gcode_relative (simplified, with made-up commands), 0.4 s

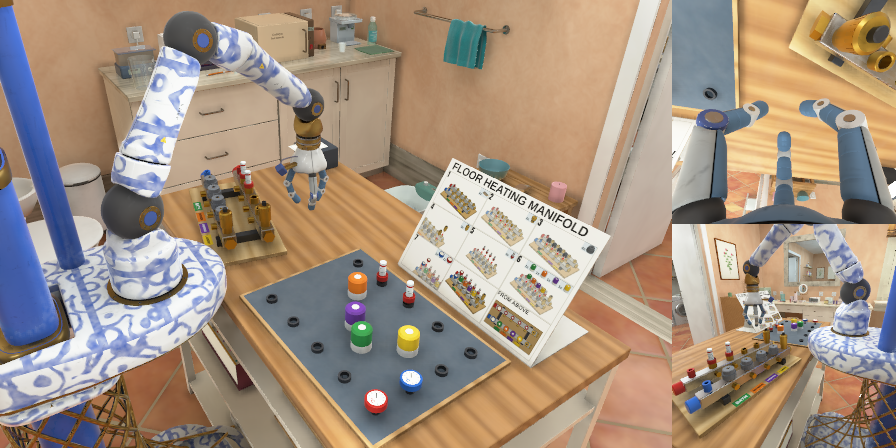R 500 95 144, -1 2 -100, 29 96 2, 42, tips 0 -29 146, 25 14 147, -25 15 147. Base. Camera -97 -944 801, 47 71 -52, 84 -54 1

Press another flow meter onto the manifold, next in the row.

G91 G1 X20.8 Y-88.0 Z-8.1 A0.2 B-0.2 C-10.8 S41.7
